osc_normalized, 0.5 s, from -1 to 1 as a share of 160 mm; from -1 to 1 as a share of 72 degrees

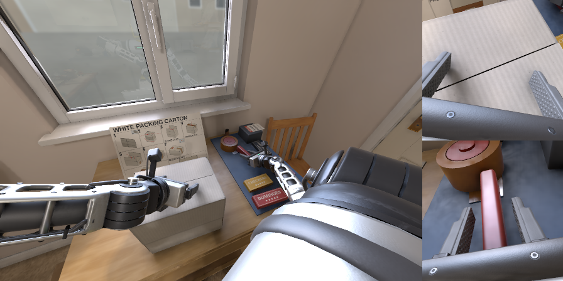R 414 -603 39, 90 -17 -40, -18 -98 -1, 48. L 366 -159 229, 39 -60 -70, -84 -54 0, 100. Base. Head -42 38. Camera 104 -57 602, 59 -53 -62, -67 -74 0

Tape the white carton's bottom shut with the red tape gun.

[0.027, -0.003, -0.028, -0.005, 0.003, 0.001, 0.85, 0.000, 0.000, 0.000, 0.000, 0.000, 0.000, -0.82, 0.000, 0.000, 0.000, 0.000, 0.000]
